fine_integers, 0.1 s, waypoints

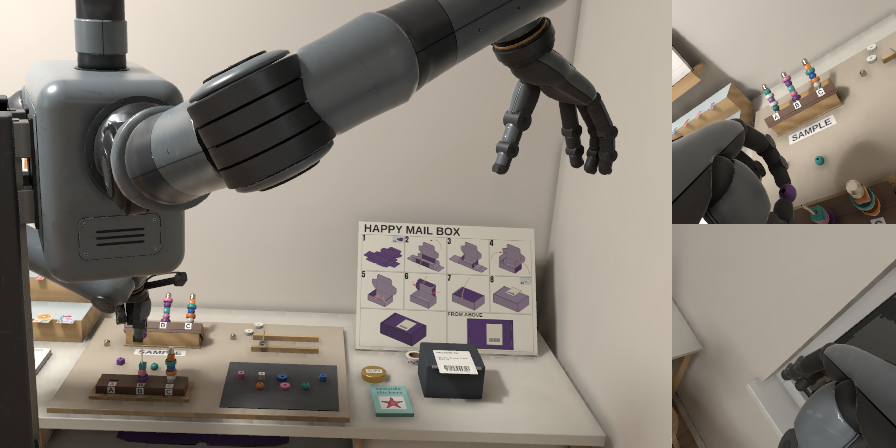R 497 -346 607, 0 0 -100, 100 0 0, 96, tips 17 -13 122, 29 106 123, 6 107 125, -18 107 121. L 147 344 128, 1 0 -100, -11 -99 0, 2, tips 17 -32 108, 25 -57 108, 6 -45 63, -14 -43 56. Base. Camera -92 -1062 782, 40 87 -28, 91 -40 5
49748,-34588,60681,-22204,-22214,3,9600,1683,-1272,12193,2906,10597,12349,560,10700,12461,-1797,10679,12108,14681,34387,12767,-31354,1760,-205,223,1687,-3216,10763,2485,-5688,10833,560,-4491,6334,-1353,-4253,5646,0,0,0

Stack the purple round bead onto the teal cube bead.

49837,-34567,60638,-22205,-22209,4,9600,1682,-1267,12195,2905,10594,12350,560,10697,12462,-1797,10677,12109,14713,34414,12808,-31383,1662,-258,0,1882,-3865,10529,2497,-5219,10552,560,-4493,6391,-1339,-4227,5672,-19,2,-3
